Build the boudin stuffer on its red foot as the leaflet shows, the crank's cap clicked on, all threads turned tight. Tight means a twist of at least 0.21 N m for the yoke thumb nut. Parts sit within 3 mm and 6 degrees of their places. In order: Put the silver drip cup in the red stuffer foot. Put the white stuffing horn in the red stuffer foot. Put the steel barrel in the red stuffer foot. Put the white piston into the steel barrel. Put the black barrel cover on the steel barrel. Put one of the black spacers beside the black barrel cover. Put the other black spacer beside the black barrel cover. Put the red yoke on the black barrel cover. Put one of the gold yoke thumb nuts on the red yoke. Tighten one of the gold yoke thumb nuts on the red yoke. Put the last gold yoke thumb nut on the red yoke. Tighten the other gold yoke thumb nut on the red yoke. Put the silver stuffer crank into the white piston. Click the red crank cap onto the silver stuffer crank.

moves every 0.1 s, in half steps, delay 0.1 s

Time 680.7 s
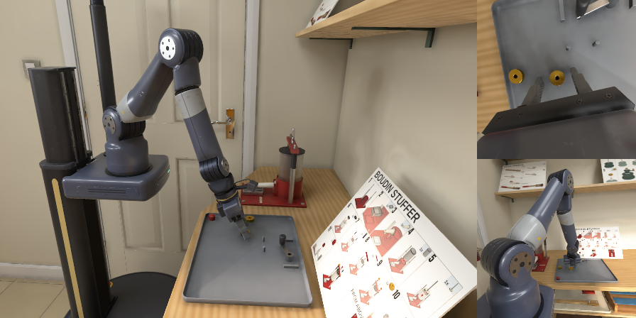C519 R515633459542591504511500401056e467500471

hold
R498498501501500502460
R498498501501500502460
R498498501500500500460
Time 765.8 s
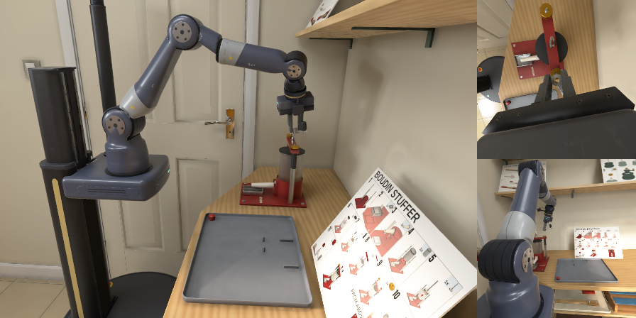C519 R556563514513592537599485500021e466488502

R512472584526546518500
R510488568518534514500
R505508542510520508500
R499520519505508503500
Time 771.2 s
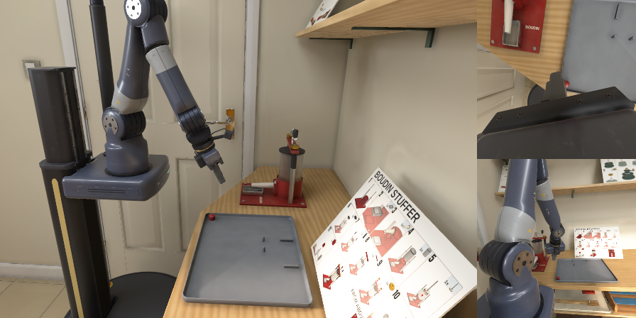C519 R493606487538591515536500407000e439474495

R444548468500512500500
R468542480
R495532495498502501500
R502518499
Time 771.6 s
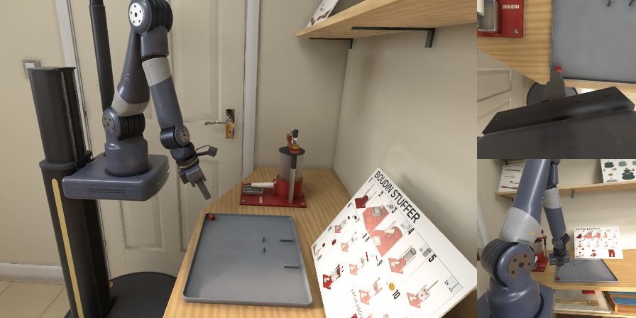C519 R483616481540591512528500404000e445479484

hold
R500500500
hold
hold
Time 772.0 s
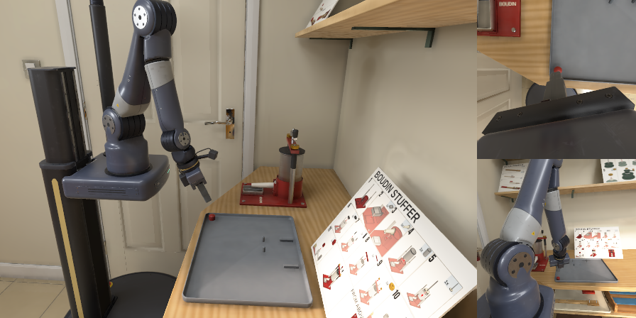C519 R484618481540591511528500404000e448481483

hold
hold
R502498499
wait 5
R505512503
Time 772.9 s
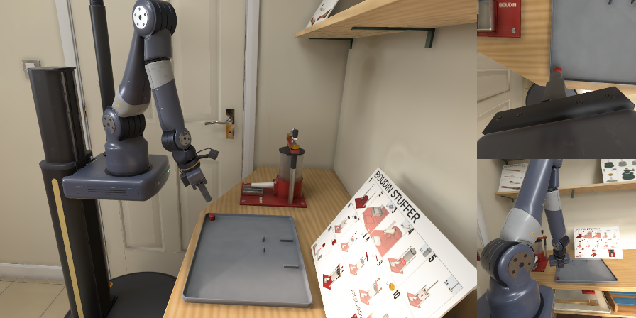C519 R484617481540591511528500404000e448481483

R510524506
R516538506
R516544506
R514540505
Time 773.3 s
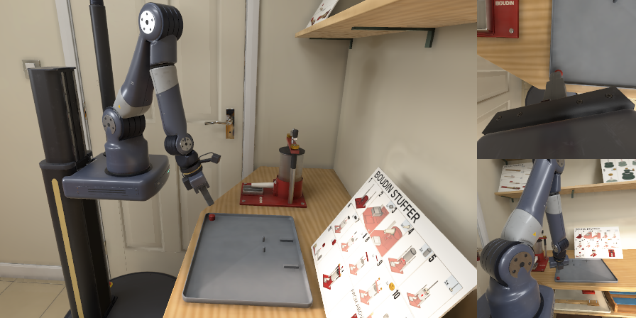C519 R486621482540591511528500404000e454485481

R509532504
R505522503501498498500
R500514500
R498506499500500500500
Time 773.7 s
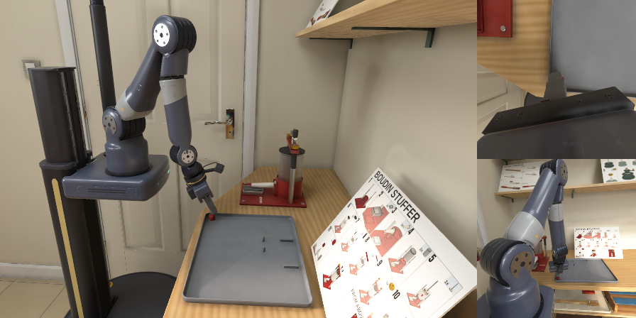C519 R489630483540591512529500404000e462492477

hold
hold
R504506491
R509506479
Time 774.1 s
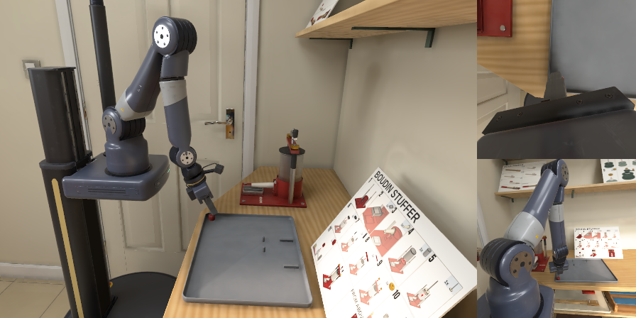C519 R489630483541591512529500404000e462492477

R513506472
R514506474
R509506481
hold
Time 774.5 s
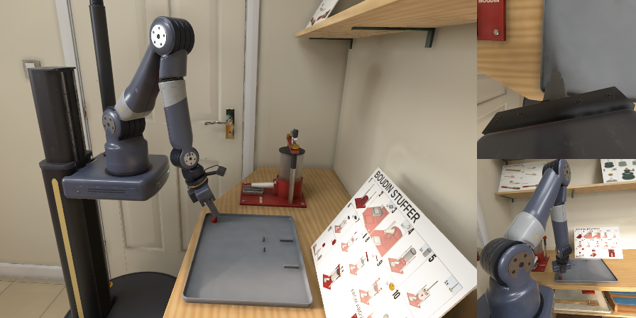C519 R491630478540591513529500404000e461492475

hold
hold
R503492495
R501478496
R493456498500506500500
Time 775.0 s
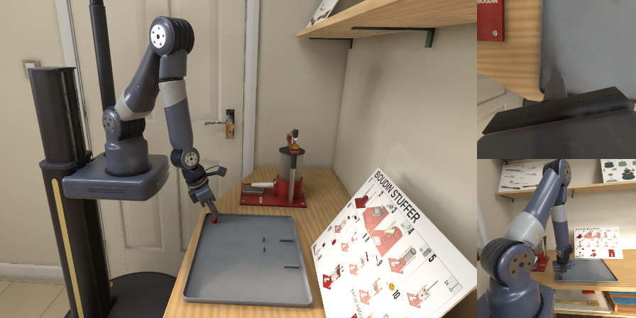C519 R491630477540591512529500404000e460492475

R482444496500510500538
R471462493500512500500
R465488493500512500500
R481512497
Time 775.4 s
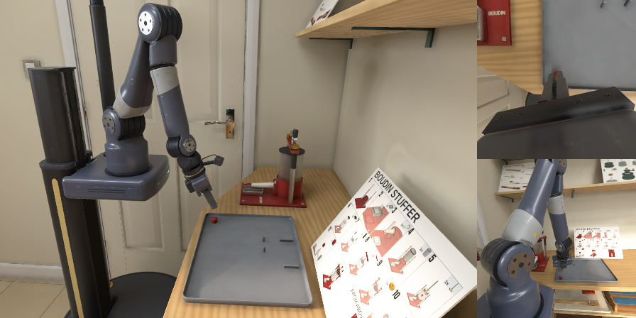C519 R488621476541591510523500403009e451484479

R496522499
R502516499
hold
R500500500
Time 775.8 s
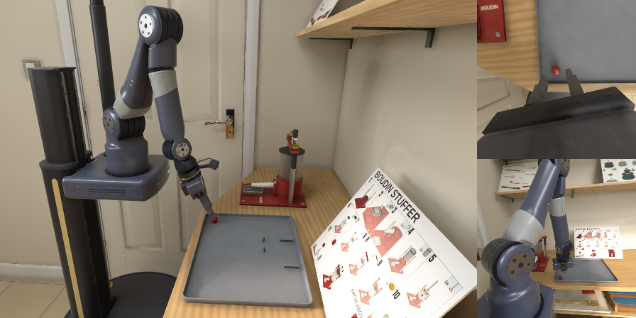C519 R485624476541591509520500402038e453486477

hold
hold
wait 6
R503510505
R508522508
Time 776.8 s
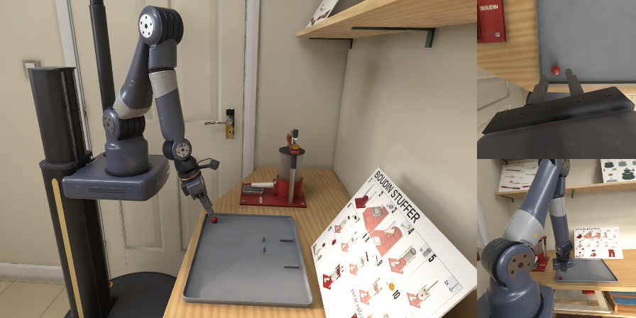C519 R486624476541591509520500402038e453486477

R514534507498500501500
R518540505
R516534504
R509522504
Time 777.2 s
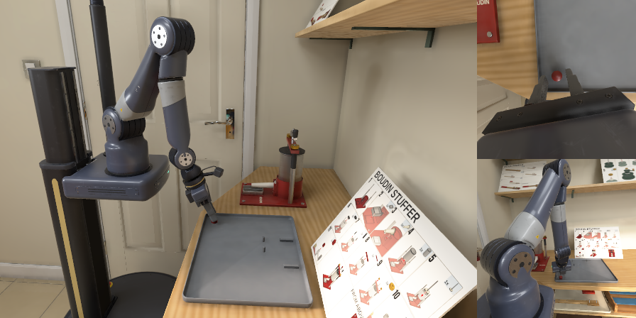C519 R489632477541591508520500402038e461493475

R504510501
hold
hold
R498498501500500500462
hold
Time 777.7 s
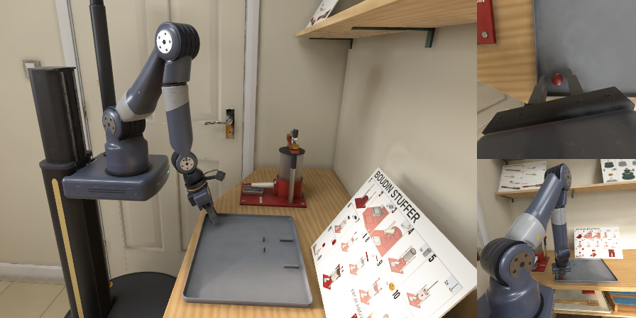C519 R490634478541591508520499402038e464496474

hold
hold
hold
hold
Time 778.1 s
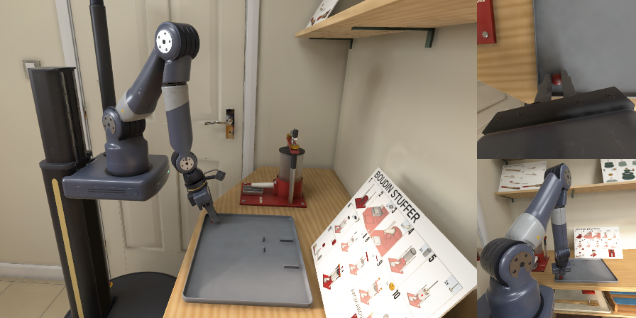C519 R490634478541591508520499402021e464496474

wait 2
R500484500
R503468503
R524454518
R544446534500498500500
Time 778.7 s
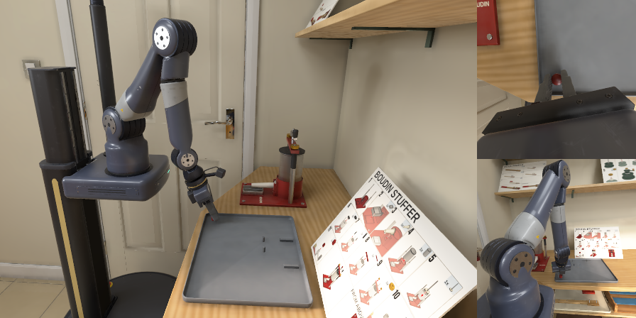C519 R490630478541591508520500402020e461492476

R552438540500496500500
R550438538499496498500
R549436536501496498500
R547436537502496499500
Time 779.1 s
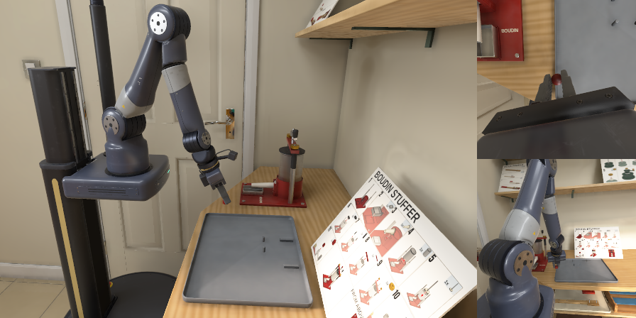C519 R499620485540591508522499402020e455483490

R547434535500496500500
R548430539500496500500
R555420543502494499500
R563410549502492499500
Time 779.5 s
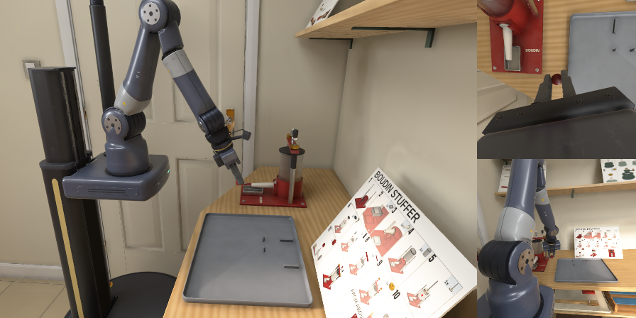C519 R511604494540591510526499403020e447476499

R563410549501494502500
R565408551501494502500
R568410552502492499500
R568414554502492499500
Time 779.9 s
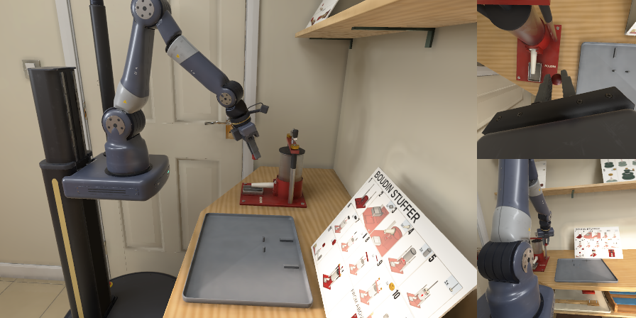C519 R525584505539591512531499405020e440473506

R571418555502494499500
R573422557500494500500
R575434556499494498500
R570452553501496498500
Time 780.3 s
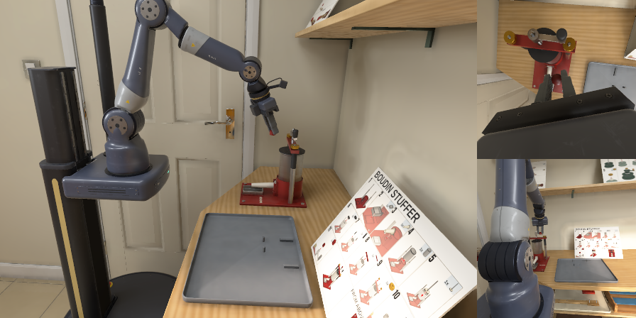C519 R540566518538591514536500407020e442474510

R561474548502496499500
R545496536
R526512518
R508518506
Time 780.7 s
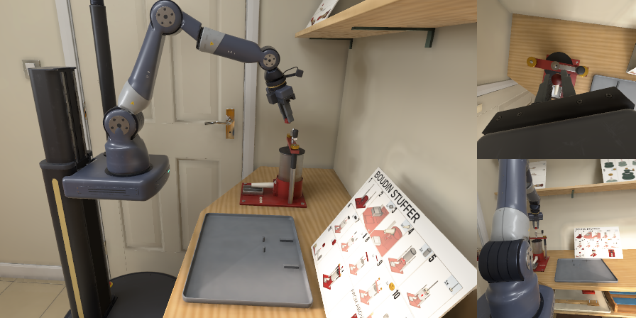C519 R554560528538591515538500408020e451478513

hold
R498502499
hold
hold
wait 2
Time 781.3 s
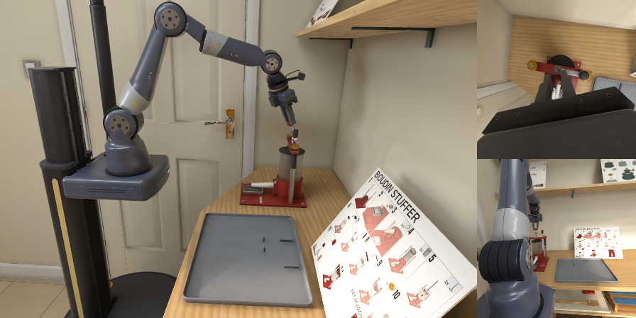C519 R555562529538591516538500408020e453479513

R495498497
hold
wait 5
R507504502
R516508506
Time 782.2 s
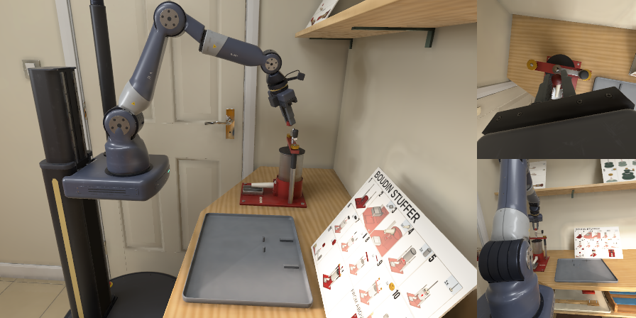C519 R555562529538591516538500408020e453479513

R521510507
R518508505501500498500
hold
R502500499
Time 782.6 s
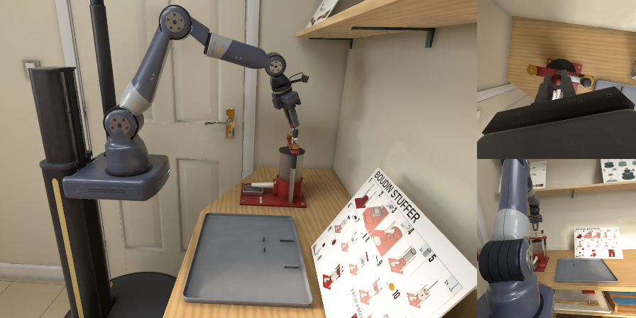C519 R558564530538591516538500408020e457481514

R498502499
R498506499
R498508499
R498508499
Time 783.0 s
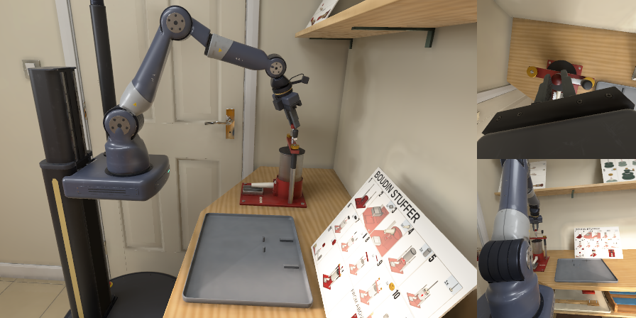C519 R559565531539591516538500408020e457481514

R498506499
hold
hold
hold
